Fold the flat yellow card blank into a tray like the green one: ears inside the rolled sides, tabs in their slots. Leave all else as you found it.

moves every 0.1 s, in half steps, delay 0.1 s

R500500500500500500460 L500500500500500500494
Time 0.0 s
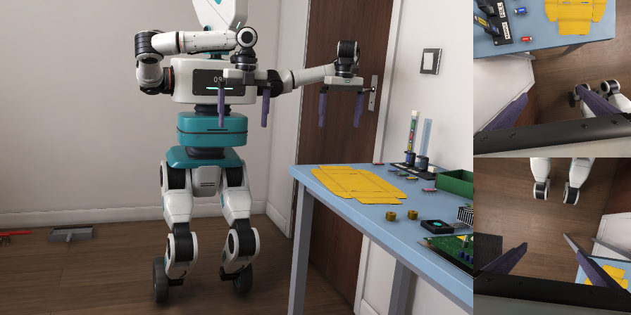C514 R506550569500600500596500527128e432493576 L593554614500600500404500473128e611504685

R496500500502510494460 L488498491500490500500
R487498500503526486460 L470498478500474500500e497484473
R479498499506540479500 L449496466500458500500
R472496500508552473460 L435494457500444500500
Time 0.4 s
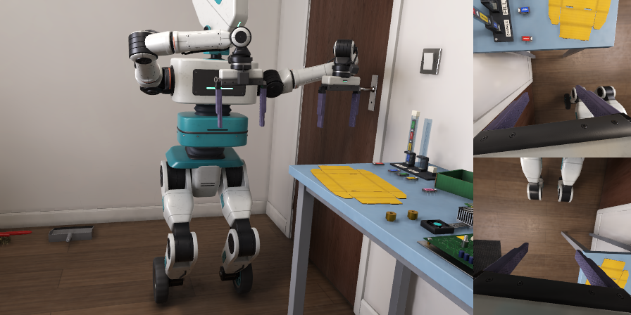C514 R504550569510600501599490509101e423494574 L587554609500600500410500456122e610500679

R470496501509560469467 L429492450500438500500
R470496500509562469500 L426492447499436502500
R470496500509560469500 L428492447497436501500e465444438
R470496500509560469500 L427492449497436501500e460446440
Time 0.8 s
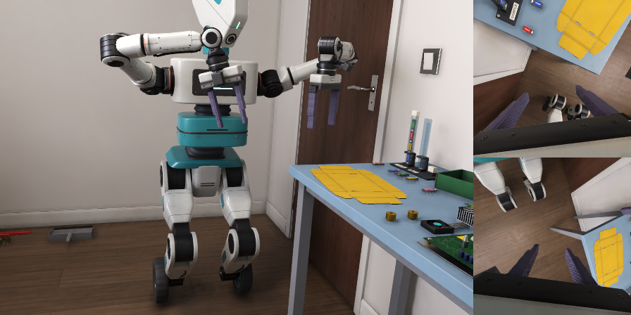C514 R497549569533594497587468463068e401497575 L571552598500600500441501419122e604487665

R470496501509562469500 L427492449499436502500e455452438
R470496500509562469500 L427492449499436502500
R473498498509554471500e428510533 L427492449498436499500
R478498501507544477500 L427492449498438499500
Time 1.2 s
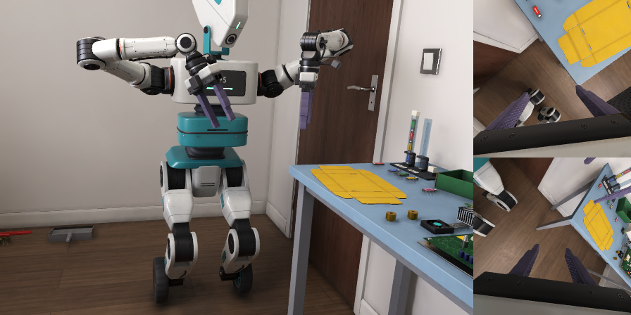C514 R491549569550585483553455428068e382500582 L554550587501600500487501401122e593477651

R487498501505528487500 L428494447499438502500
R496500500502512494500 L428494447499436502500
L436494455497442501500e437476457
L447494463497454501500
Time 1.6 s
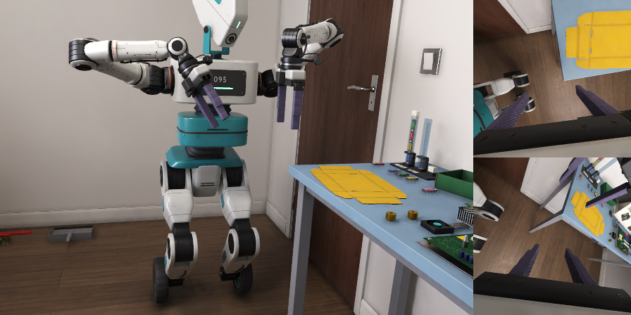C514 R489548569553582478540453421068e378501584 L539549576500600501533500406122e578471638

L468496477497472501500
L488500491499488502500
hold
R500500500
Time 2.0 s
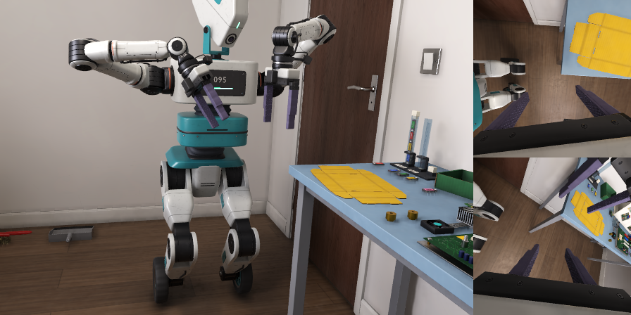C514 R489548569553582478540453421068e378501584 L534548573500600500546500411122e574470636

L500500500
B503500496
B511500486
B523499473
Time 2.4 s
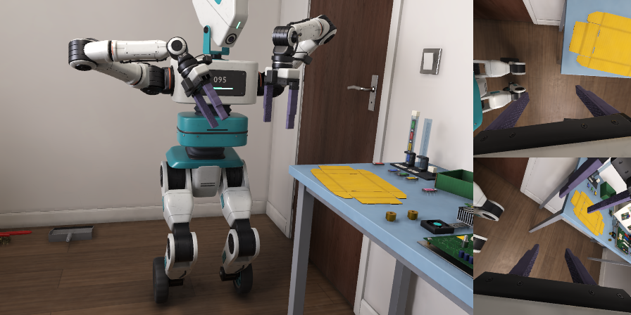C514 R488548568553582477538453421068e377501584 L533548570499600500544500410122e574470632

L500502496 B534499460
R497502497 B544498449
B551497440
L498500499 B556497433
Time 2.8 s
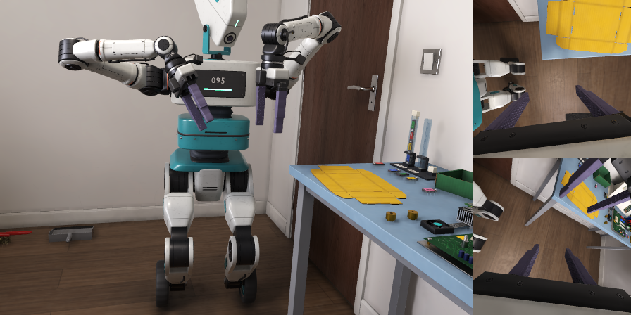C514 R475548549549582469526453416068e368501582 L520548544499600500530500405122e570470600

B559496428
L498500499 B561496427
B560496429
B556496432
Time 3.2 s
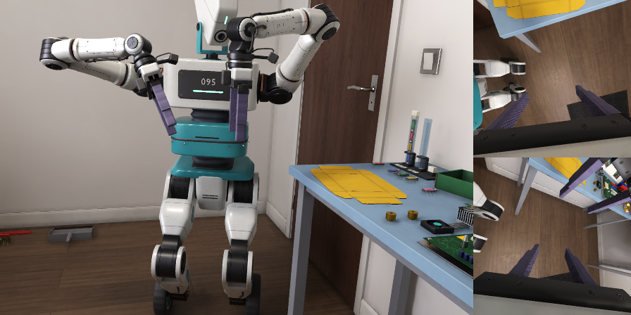C514 R451548525541582459507453412068e354501582 L494548511500600500508501400122e555470554

L501500503498502499500 B551497438
B544498447
B536498457
B525499469
